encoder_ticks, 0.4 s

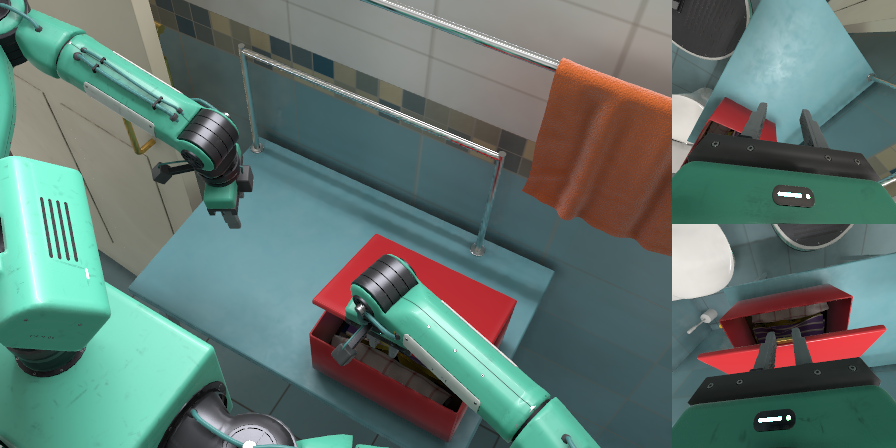R joints 83 65 -86 140 -98 89 -106, 392 -252 240, 9 1 -100, -2 100 1, 24. L joints 108 33 -106 124 91 -77 30, 465 90 278, 13 1 -99, 86 50 12, 50. Torso joints 685. Base. Camera -87 -480 1328, 48 31 -82, 53 -85 -1
2993,2792,1072,3645,927,3061,839,24,3275,2419,844,3457,3087,1170,2391,50,685,0,0,2048

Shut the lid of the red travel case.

2941,2797,1046,3655,860,3032,849,16,3276,2419,845,3457,3087,1170,2390,50,686,0,0,2048
